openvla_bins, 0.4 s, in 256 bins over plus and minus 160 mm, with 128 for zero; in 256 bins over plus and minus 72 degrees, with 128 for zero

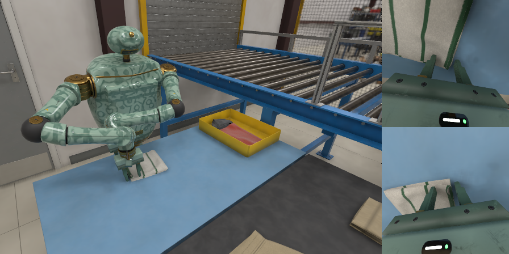R -257 217 956, 4 87 49, -85 29 -43, 45. L -328 160 1061, 5 87 49, -85 29 -43, 44. Base. Camera 655, 3 -89 -46

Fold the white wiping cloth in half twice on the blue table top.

126 128 126 129 129 127 41 126 126 125 129 128 127 43 128 128 128
